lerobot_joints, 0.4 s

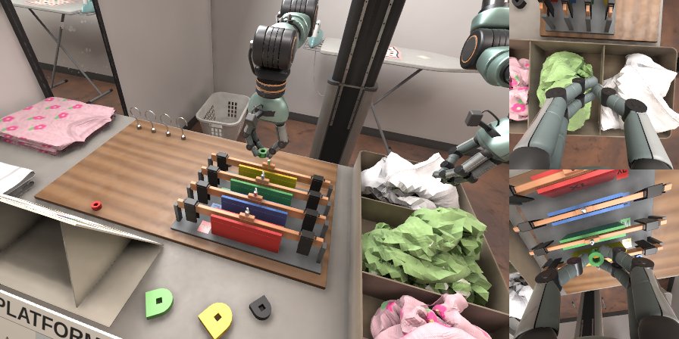R joints 39 -3 56 -2 -96 102, 614 -211 1020, -1 0 -100, -18 -98 0, 12, tips 0 -15 146, 12 15 147, -12 14 146. L joints 32 5 68 30 -100 3, 587 182 1046, 1 -42 -91, -100 0 -1, 0, tips 0 6 144, 12 -3 146, -12 -3 146. Torso joints 937. Base. Camera 1125 -103 1397, -74 -18 -64, -29 95 6
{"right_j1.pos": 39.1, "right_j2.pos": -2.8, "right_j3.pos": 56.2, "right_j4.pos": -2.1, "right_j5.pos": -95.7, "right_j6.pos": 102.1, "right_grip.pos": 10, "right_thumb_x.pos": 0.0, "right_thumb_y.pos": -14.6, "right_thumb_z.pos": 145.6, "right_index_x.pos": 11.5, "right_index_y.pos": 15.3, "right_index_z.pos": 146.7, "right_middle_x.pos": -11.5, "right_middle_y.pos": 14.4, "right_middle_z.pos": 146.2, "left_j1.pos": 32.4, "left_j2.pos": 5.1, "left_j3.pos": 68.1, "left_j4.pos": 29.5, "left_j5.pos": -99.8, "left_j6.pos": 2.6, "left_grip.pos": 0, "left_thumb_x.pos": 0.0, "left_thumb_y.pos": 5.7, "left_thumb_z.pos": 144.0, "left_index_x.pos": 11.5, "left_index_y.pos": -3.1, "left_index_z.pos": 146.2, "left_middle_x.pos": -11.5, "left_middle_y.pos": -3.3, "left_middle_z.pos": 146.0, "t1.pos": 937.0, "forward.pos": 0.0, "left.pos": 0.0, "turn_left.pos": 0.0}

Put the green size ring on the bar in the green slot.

{"right_j1.pos": 39.9, "right_j2.pos": -3.7, "right_j3.pos": 47.5, "right_j4.pos": -2.9, "right_j5.pos": -87.2, "right_j6.pos": 102.4, "right_grip.pos": 0, "right_thumb_x.pos": 0.0, "right_thumb_y.pos": -5.2, "right_thumb_z.pos": 142.3, "right_index_x.pos": 11.5, "right_index_y.pos": 7.7, "right_index_z.pos": 144.0, "right_middle_x.pos": -11.5, "right_middle_y.pos": 7.4, "right_middle_z.pos": 144.0, "left_j1.pos": 32.4, "left_j2.pos": 5.1, "left_j3.pos": 68.0, "left_j4.pos": 29.6, "left_j5.pos": -99.8, "left_j6.pos": 2.6, "left_grip.pos": 0, "left_thumb_x.pos": 0.0, "left_thumb_y.pos": 5.4, "left_thumb_z.pos": 143.5, "left_index_x.pos": 11.5, "left_index_y.pos": -2.1, "left_index_z.pos": 145.8, "left_middle_x.pos": -11.5, "left_middle_y.pos": -2.1, "left_middle_z.pos": 145.5, "t1.pos": 937.0, "forward.pos": -0.1, "left.pos": 0.1, "turn_left.pos": 0.0}
